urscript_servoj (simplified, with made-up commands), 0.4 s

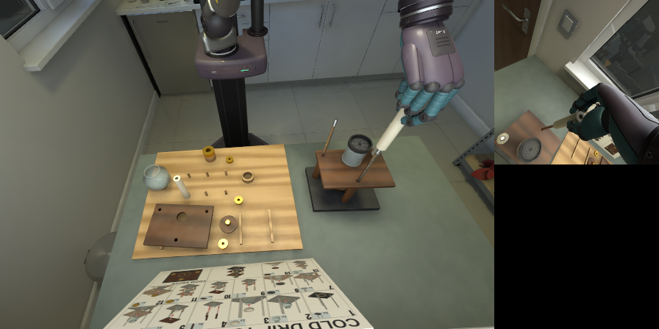R joints -28 46 17 40 -30 63 33, 661 377 378, -2 0 -100, 98 18 -2, 12, tips 16 32 125, 22 58 125, 4 59 125, -10 40 66, -22 39 60. Torso joints 763. Base. Camera 955 91 662, -58 -2 -82, 4 100 -5
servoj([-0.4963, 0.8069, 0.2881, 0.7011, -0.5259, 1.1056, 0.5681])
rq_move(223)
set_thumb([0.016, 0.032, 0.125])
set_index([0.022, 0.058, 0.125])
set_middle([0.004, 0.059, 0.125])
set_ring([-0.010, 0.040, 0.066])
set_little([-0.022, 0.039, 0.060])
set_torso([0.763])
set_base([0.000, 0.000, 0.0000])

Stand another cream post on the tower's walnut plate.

servoj([-0.4920, 0.8034, 0.2800, 0.7628, -0.5302, 1.0517, 0.5916])
rq_move(255)
set_thumb([0.015, 0.041, 0.122])
set_index([0.022, 0.056, 0.125])
set_middle([0.004, 0.053, 0.123])
